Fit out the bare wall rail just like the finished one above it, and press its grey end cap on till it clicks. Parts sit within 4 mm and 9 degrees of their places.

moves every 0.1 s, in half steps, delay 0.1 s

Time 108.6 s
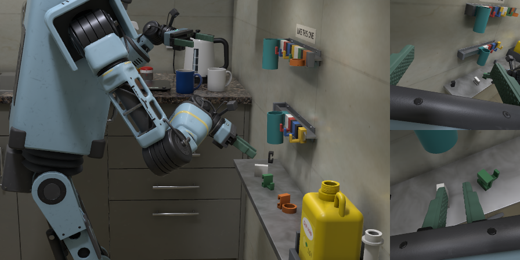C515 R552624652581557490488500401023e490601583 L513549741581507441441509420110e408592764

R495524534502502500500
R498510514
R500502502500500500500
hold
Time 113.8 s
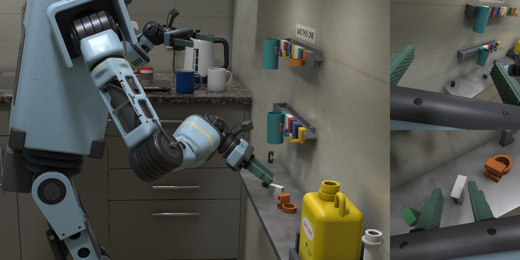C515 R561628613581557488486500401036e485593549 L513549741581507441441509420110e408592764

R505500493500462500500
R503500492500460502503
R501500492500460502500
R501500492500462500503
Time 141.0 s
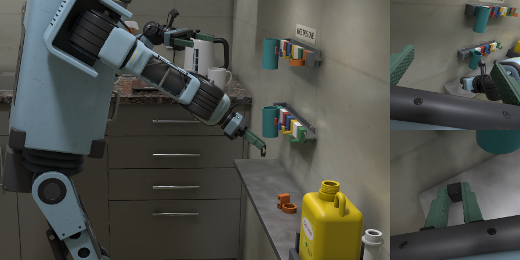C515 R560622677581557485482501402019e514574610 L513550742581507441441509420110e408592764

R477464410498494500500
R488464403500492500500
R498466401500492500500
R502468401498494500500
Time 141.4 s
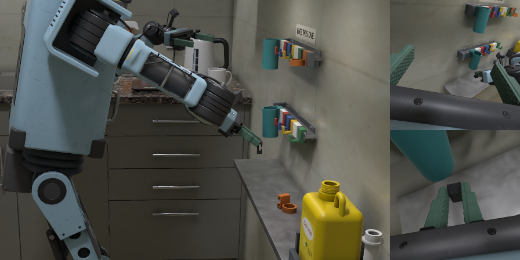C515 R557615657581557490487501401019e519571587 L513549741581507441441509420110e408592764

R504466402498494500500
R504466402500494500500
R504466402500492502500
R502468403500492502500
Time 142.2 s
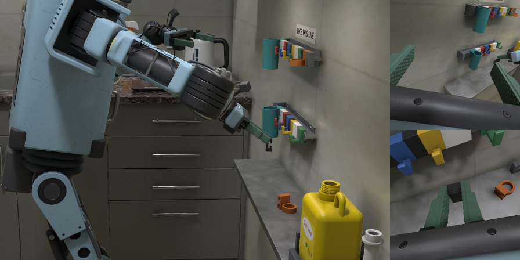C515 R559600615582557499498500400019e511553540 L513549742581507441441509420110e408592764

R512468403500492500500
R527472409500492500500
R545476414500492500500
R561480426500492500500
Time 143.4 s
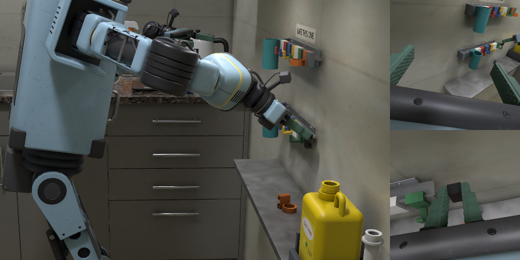C515 R578589588582557507509500400019e494540520 L513549741581507441441509420110e408592764

hold
R498502514
R498500526
R499500532498500500500
R499500532
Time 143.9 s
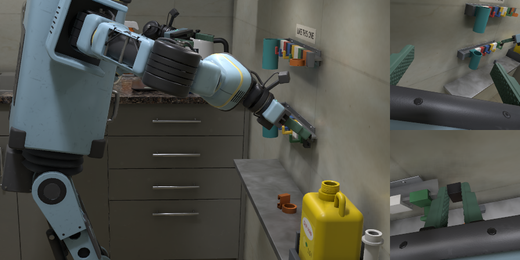C515 R578590592582557507509500400019e497541522 L513549741581507441441509420110e408592764

R497500534
R497500534e523502520
R497500536
R497498532
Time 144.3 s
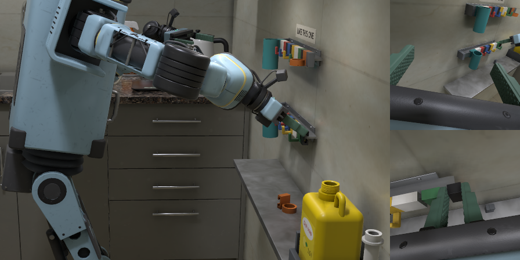C515 R578590599582557507509499400019e502542527 L514549741581507441441509420110e408592764

R497498520
R499498508
hold
hold
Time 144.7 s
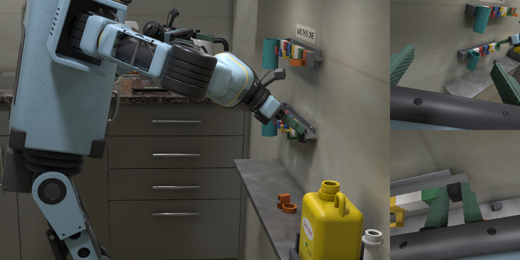C515 R577590602582558507509499400019e504543528 L514549741581507441441509420110e408592764

R500498500500498498510
R500498500500498498507
R498500500500500500500
R498502500
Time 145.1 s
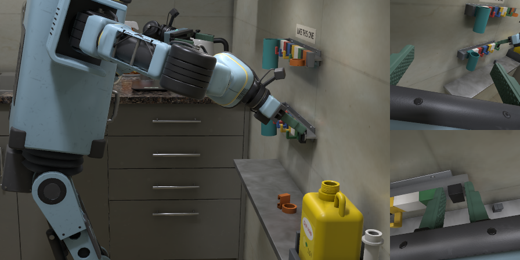C515 R577589602582557507509499400026e503543528 L513549741581507441441509420110e408592764

R498500500
R490492499
R480490497500498500500
R473518490500490500500
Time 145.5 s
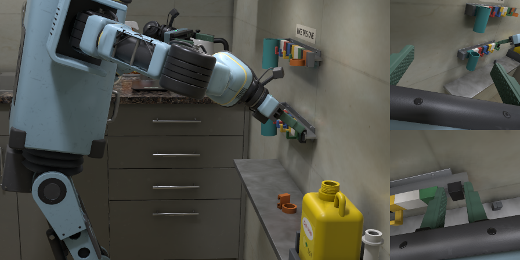C515 R575588602582557508510499400026e502542527 L514549741581507441441509420110e408592764

R470554484500482500500
R469580477500476500500
R471588478502474500497
R473592478502474500500
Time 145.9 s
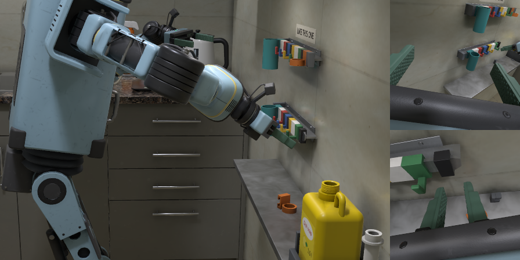C515 R569603598580557521525500403026e495544521 L513549741581507441441509420110e408592764

R473592478500474500500
R473590478500474502500
R475582480500476502500
R480562485500482500500
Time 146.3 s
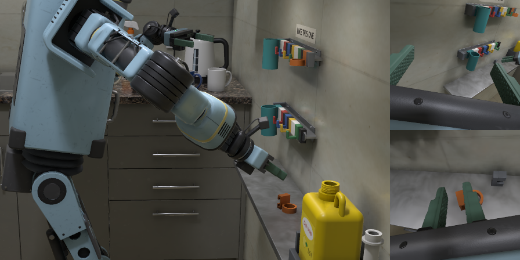C515 R563622593574558535543500410023e490547519 L513549741581507441441509420110e408592764

R487540490500488500500
R495518495
hold
hold
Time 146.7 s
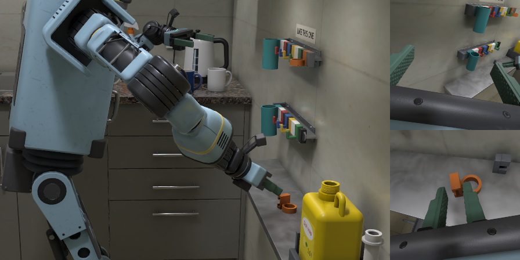C515 R561628592572557539548500412023e489549519 L513549741581507441441509420110e408592764

hold
R506510503
R511520508
R517526511
R521526511
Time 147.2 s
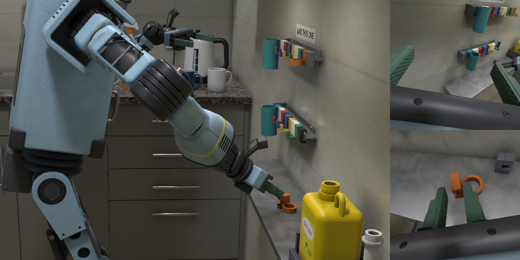C515 R564631593572557539548500412023e491552521 L513549741581507441441509420110e408592764

R519520511
R515514506e514508514
R510506503e511500508
hold
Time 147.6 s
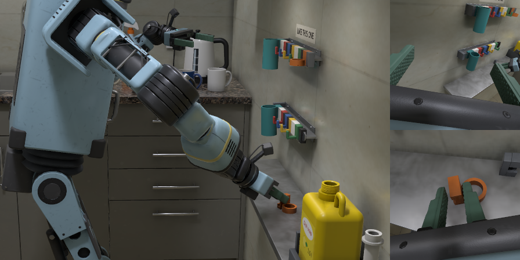C515 R567634595572557539548500412023e494554524 L513549741581507441441509420110e408592764

hold
R500498500500500500477
hold
hold
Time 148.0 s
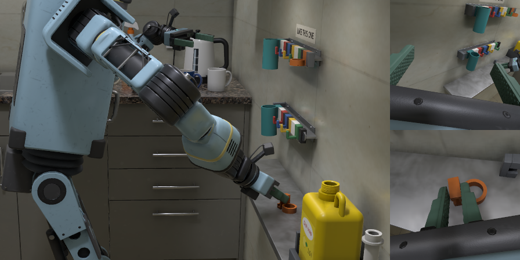C515 R567634595572558539548500412014e495554524 L513549741581507441441509420110e408592764

hold
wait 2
R500486500
R500474500500504500500
R504478501500516498500
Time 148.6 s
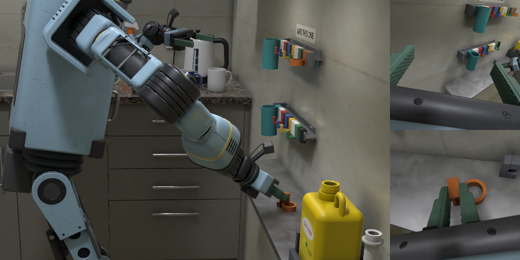C515 R567632595572558538547500412014e494552523 L514549741581507441441509420110e408592764

R504490501500528498500
R504498501500534500500
R504500501500536500500
R502500500500538500500
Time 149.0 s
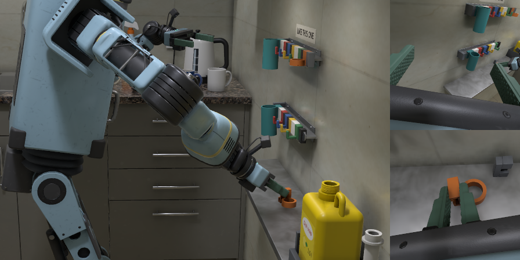C515 R568630595579557520525500403014e497555526 L513549741581507441441509420110e408592764

R502500500500538500500
R502500500500536500500
R502500500500536500500
R500500500500536500500
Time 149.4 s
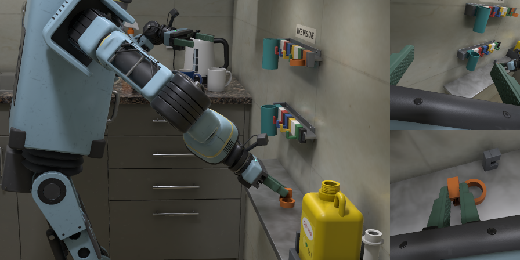C515 R568631595582558498498501400014e501561532 L513549741581507441441509420110e408592764

R500500500498536500500
R500500500498538500500e524522542
R500498500500538498500
R500498500500536498500
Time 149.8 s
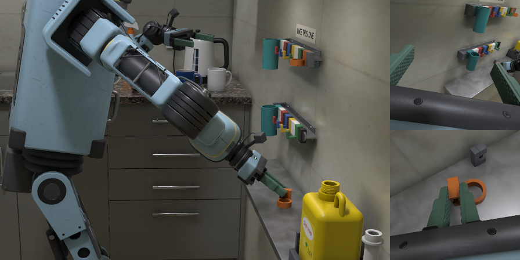C515 R568630595578557476470500405014e506566541 L513549741581507441441509420110e408592764

R496502501500536500500
R496500501500536500500
R498500502498536500500
R498506502498532500500
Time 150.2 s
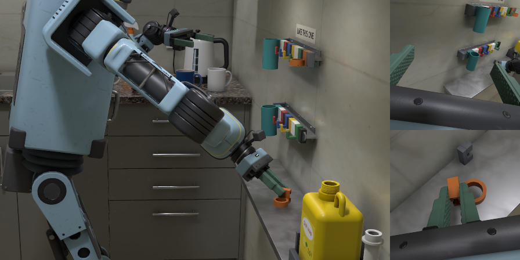C515 R567631595569557456446500416014e509571550 L513549741581507441441509420110e408592764

R496514501500526500500
R498518500500514500500
R500520500500504500510
R500512500500500500508
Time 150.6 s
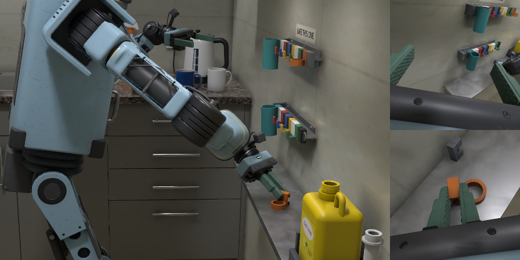C515 R567634595563557447436500423022e509575556 L513549741581507441441509420110e408592764

hold
hold
hold
hold
R491492507
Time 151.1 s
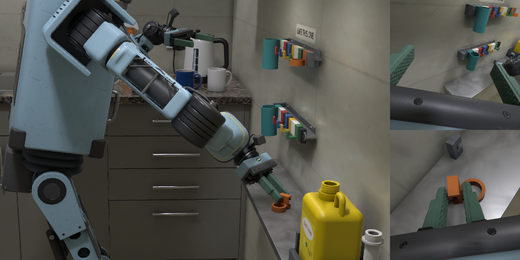C515 R567635595563557447436500423022e509575556 L513549741581507441441509420110e408592764

R484482516500498500500
R482470516500492500500
R486468510500482500503
R494478501500472500500
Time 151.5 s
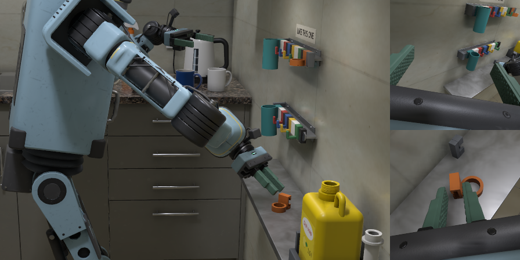C515 R564629598566557452441500419023e509573553 L513549742581507441441509420110e408592764

R501492496500466500504
R505500493500464500500
R507500493500462500500
R507500495500462500500
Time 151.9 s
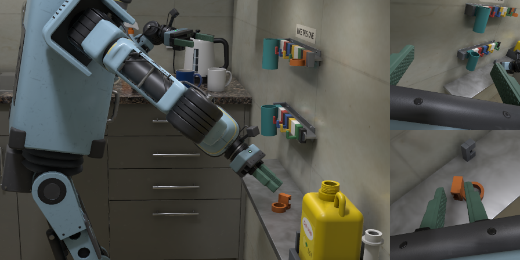C515 R564628597577557471465500406027e506568543 L513549741581507441441509420110e408592764

R505500495500462500504
R503500492502464500500
R503500492502464502500e480462457
R503500494500462502500e480462459
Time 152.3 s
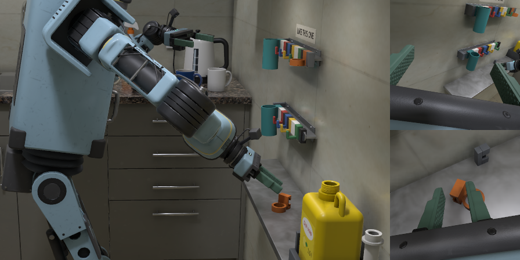C515 R565628596582557493492500400031e502561533 L513549741581507441441509420110e408592764

R501500494500462500504
R499502494500462500500
R501498494500462500500
R501498492500464500500
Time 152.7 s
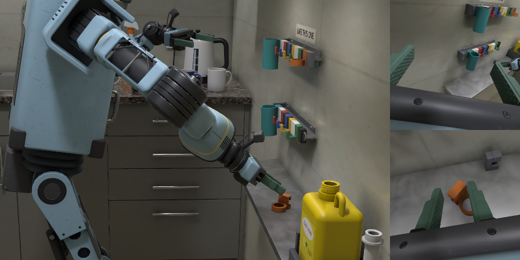C515 R565628595580557516520500402035e497554526 L513549741581507441441509420110e408592764

R501500492502464500504
R499500494502462500500
R499500494500462502500
R499500494500462500500
